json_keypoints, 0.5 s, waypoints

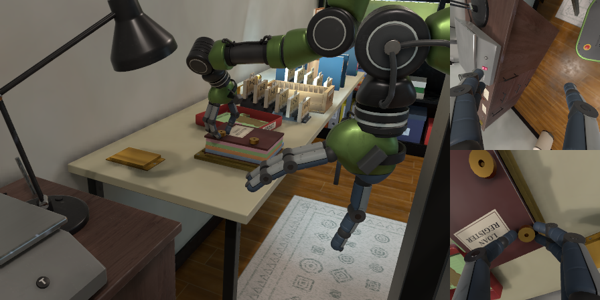R 387 -408 890, 0 0 -100, 71 70 0, 27, tips 0 -22 145, 12 22 147, -12 23 147. L 233 219 1014, 59 -1 -81, -81 0 -59, 126, tips 0 75 145, 12 -74 147, -12 -74 147. Base. Camera 306 674 1286, 6 -92 -39, -100 -8 3
{"right": {"points": [387.5, -408.1, 1009.7, 370.2, -424.3, 889.8, 403.8, -391.2, 889.7], "thumb": [0.0, -21.7, 144.7], "index": [11.5, 22.0, 146.6], "middle": [-11.5, 23.1, 146.6]}, "left": {"points": [162.5, 220.2, 1110.7, 174.1, 218.8, 970.7, 292.2, 219.0, 1056.8], "thumb": [0.0, 75.2, 145.4], "index": [11.5, -74.1, 146.5], "middle": [-11.5, -74.1, 146.5]}, "base": [0.0, 0.0, 0.000]}

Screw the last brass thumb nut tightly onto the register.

{"right": {"points": [389.6, -408.1, 1010.0, 396.4, -426.0, 889.9, 380.8, -389.8, 890.1], "thumb": [0.0, -17.9, 145.7], "index": [11.5, 16.9, 146.7], "middle": [-11.5, 17.4, 146.7]}, "left": {"points": [162.0, 220.5, 1110.7, 173.7, 219.1, 970.8, 291.7, 219.4, 1056.9]}, "base": [-0.2, -0.1, 0.000]}
